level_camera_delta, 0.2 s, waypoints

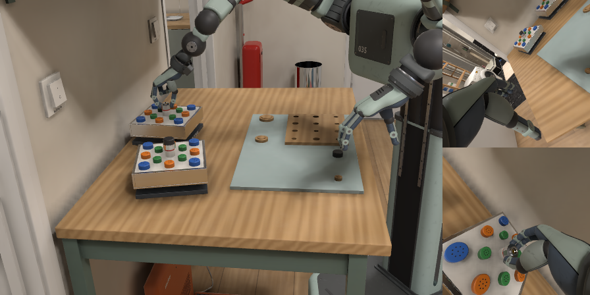R -191 460 1382, 0 100 1, -99 0 15, 21, tips 12 23 104, 20 56 105, 5 57 105, -8 34 51. L 264 381 858, -1 100 0, 100 1 -4, 81, tips 13 10 103, 18 -89 104, 3 -89 105, -11 -90 102. Base. Camera 563, -2 40 91, 100 5 0

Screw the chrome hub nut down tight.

R499499498501578501486t500507499i500497500m500496499r499500498 L500500501500499500500 B500500500
